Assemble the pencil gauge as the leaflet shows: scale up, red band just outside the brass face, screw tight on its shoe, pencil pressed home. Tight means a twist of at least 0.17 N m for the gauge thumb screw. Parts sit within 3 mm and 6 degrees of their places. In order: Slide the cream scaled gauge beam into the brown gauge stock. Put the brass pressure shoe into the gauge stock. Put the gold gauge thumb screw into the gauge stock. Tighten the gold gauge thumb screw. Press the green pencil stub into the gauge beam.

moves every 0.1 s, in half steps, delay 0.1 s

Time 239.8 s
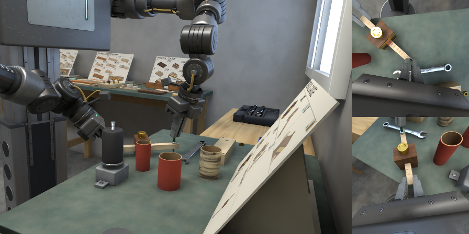C513 R465571439568570520529499404015e402504360 L503562450476594524569500572006e526462485

L501504502
R498500501
hold
R500498500
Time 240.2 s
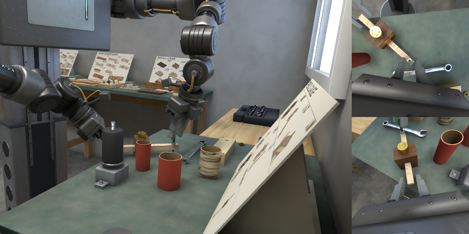C513 R465571439568571520529500404030e403503360 L504562450476594524569500572025e526462485

R496494498 L499494498
R489488496500500500505 L500486497500500500507
R482480494 L502474496
R475468492500500500506 L506464495500500500514
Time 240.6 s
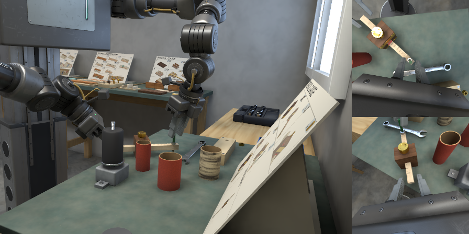C513 R463569439567571520529500404035e402503360 L504561450476594524569500572026e526462485

R474454493e495472481 L511452491
R474444493500500500507e505458481 L515444487501500502508
R478434495e520440480 L519438482
R482430494e541418487 L519438482e493442488
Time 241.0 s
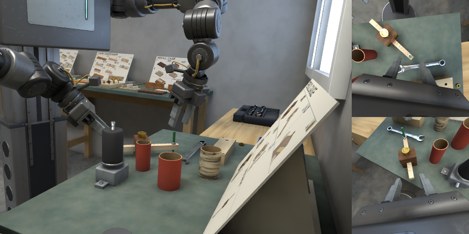C513 R458559437567571520529500404048e401497356 L506550448475594524569500572047e526455485

R488444495e545422494 L514452486500500500500e491448489
R492462499e537440500 L509468492
R496482501e522468505 L503486497
R500494500500500500503e514482504 L503494497500500500503
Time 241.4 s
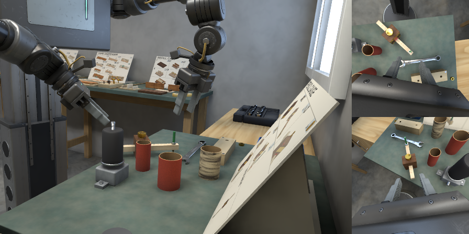C513 R455549437568571520529500404048e407483353 L509541445475594524569500573047e525446483

Re504496502
L500500500
hold
hold
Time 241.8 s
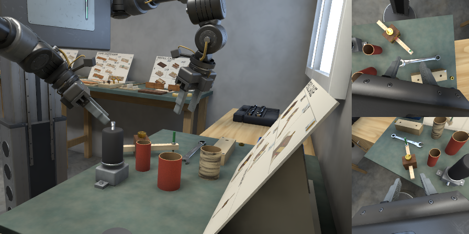C513 R456549436568571520529500404051e409481354 L509541445475594524569500573050e525445483

hold
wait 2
R500498500
hold
R501498502
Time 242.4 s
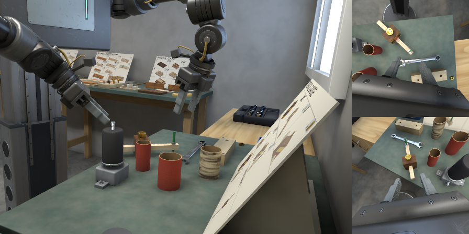C513 R456548436568571520529500404051e409481354 L509541445475594524569500573050e525446483

hold
hold
hold
hold
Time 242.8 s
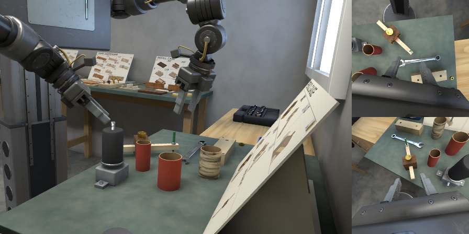C513 R456548437568571520529500404051e410480354 L509541445475594524569500573050e525446483

hold
hold
hold
hold
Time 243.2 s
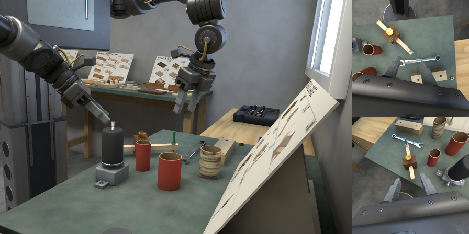C513 R456548437568571520529500404051e410480354 L509541445475594524569500573050e525446483

hold
hold
hold
hold
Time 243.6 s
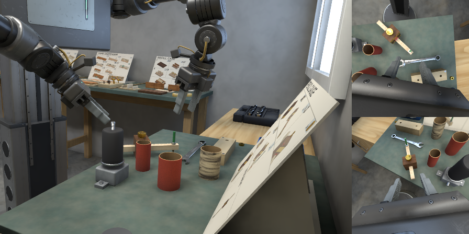C513 R456548437568571520529500404051e410480354 L509541445475594524569500573050e525446483

done
